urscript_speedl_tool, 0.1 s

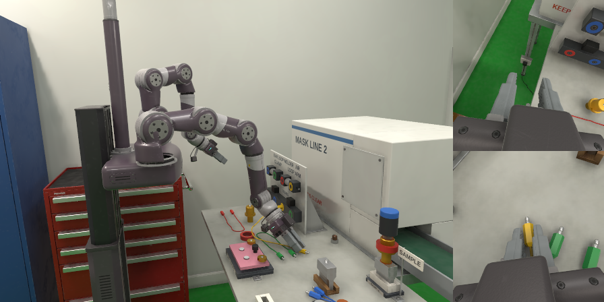R 244 576 1077, 57 68 -46, -62 -1 -78, 14. L -32 357 1577, 68 67 29, 40 0 -92, 34. Base. Camera 594, -1 19 98, 100 3 0

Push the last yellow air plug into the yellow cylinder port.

speedl(in_tool([0.002, -0.004, -0.004, 0.03, 0.01, -0.04]), a=5) # right
rq_move(254) # right
speedl(in_tool([0.000, 0.000, 0.000, 0.00, 0.00, 0.00]), a=5) # left
rq_move(163) # left
set_base([0.000, 0.000, 0.00])
